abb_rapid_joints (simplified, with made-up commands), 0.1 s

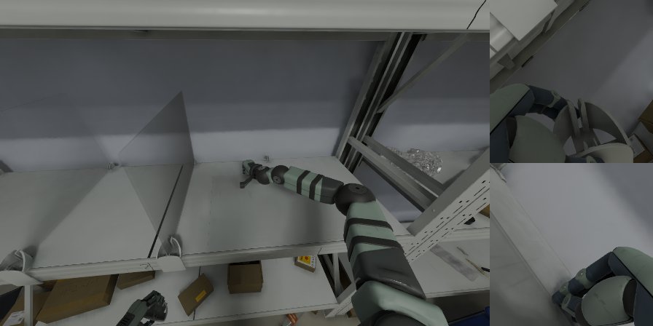R joints 88 46 82 78 19 28 -75, 721 -269 1040, 48 0 -88, 88 1 48, 0, tips 10 42 101, 17 39 104, 5 46 107, -11 40 102. L joints 89 49 8 116 -57 14 -104, 387 181 848, 25 -36 -90, -76 51 -41, 44, tips 13 -11 104, 20 -69 106, 5 -66 105, -9 -36 47. Torso joints 802. Base. Head -22 36. Camera 137 -33 1551, 75 -30 -58, -37 -93 0
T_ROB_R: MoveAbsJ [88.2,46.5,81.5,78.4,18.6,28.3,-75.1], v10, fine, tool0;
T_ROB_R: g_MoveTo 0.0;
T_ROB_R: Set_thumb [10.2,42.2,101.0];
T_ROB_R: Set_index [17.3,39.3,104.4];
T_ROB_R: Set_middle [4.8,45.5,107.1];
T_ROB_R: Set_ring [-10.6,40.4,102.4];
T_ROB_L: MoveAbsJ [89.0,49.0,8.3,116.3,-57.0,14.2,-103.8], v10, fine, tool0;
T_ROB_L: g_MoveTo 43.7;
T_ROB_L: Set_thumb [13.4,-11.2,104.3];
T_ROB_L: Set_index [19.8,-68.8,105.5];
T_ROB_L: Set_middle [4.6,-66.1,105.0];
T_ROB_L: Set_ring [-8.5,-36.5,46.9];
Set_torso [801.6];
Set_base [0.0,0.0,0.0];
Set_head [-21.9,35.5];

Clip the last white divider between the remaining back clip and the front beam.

T_ROB_R: MoveAbsJ [88.1,50.6,81.2,88.1,19.8,33.5,-73.3], v400, fine, tool0;
T_ROB_R: Set_thumb [16.2,65.7,85.8];
T_ROB_R: Set_index [15.6,20.9,94.1];
T_ROB_R: Set_middle [4.3,29.6,99.4];
T_ROB_R: Set_ring [-10.4,38.1,102.1];
T_ROB_L: MoveAbsJ [89.0,49.0,8.3,116.2,-56.9,14.3,-103.7], v10, fine, tool0;
T_ROB_L: g_MoveTo 28.8;
T_ROB_L: Set_thumb [15.3,-47.1,93.3];
T_ROB_L: Set_index [18.1,-51.2,102.6];
T_ROB_L: Set_middle [4.7,-48.5,100.0];
T_ROB_L: Set_ring [-8.5,-36.6,46.9];
Set_base [-0.1,0.0,0.0];
Set_head [-21.8,35.5];
